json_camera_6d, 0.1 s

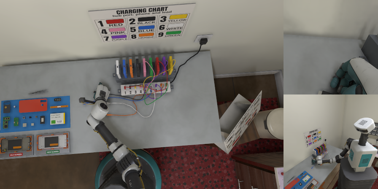R -271 -19 1295, -41 0 91, 33 -93 15, 6, tips 17 32 103, 18 62 107, 6 44 74, -10 40 66, -22 39 60. Base. Camera 2091, -1 -17 -99
{"arm": {"position": [-0.271, -0.019, 1.295], "rotation": [-0.850, -0.368, -0.378, 0.334, -0.930, 0.154], "gripper": 0.006, "thumb": [0.017, 0.032, 0.103], "index": [0.018, 0.062, 0.107], "middle": [0.006, 0.044, 0.074], "ring": [-0.010, 0.040, 0.066], "little": [-0.022, 0.039, 0.060]}, "base": [0.000, 0.000, 0.000]}

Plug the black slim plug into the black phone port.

{"arm": {"position": [-0.270, -0.018, 1.293], "rotation": [-0.851, -0.368, -0.374, 0.334, -0.930, 0.155], "gripper": 0.008, "thumb": [0.016, 0.030, 0.105], "index": [0.018, 0.059, 0.106], "middle": [0.006, 0.044, 0.074], "ring": [-0.010, 0.040, 0.066], "little": [-0.021, 0.039, 0.060]}, "base": [0.000, 0.000, 0.000]}
